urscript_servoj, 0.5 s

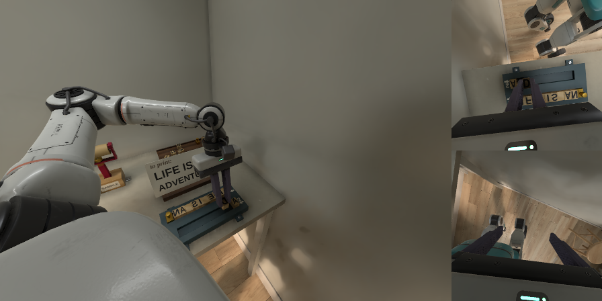R joints 135 51 -94 128 -49 96 -101, 273 -182 226, 0 0 -100, 0 -100 0, 128. L joints 126 75 -123 125 -72 80 122, 341 283 67, -5 -19 -98, -97 23 0, 19. Torso joints 246. Base. Head 45 34. Camera 133 63 455, 58 59 -56, 71 -70 0
servoj([2.3548, 0.8916, -1.6465, 2.2424, -0.8503, 1.6823, -1.7676]) # right
rq_move(0) # right
servoj([2.1959, 1.3162, -2.1546, 2.1753, -1.2603, 1.4027, 2.1268]) # left
rq_move(218) # left
set_torso([0.246])
set_base([0.000, 0.000, 0.0000])
set_head([0.7910, 0.5896])

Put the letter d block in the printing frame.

servoj([2.1616, 1.3251, -2.1652, 2.1803, -1.2961, 1.3708, 2.1181]) # left
rq_move(255) # left
set_head([0.7886, 0.5894])
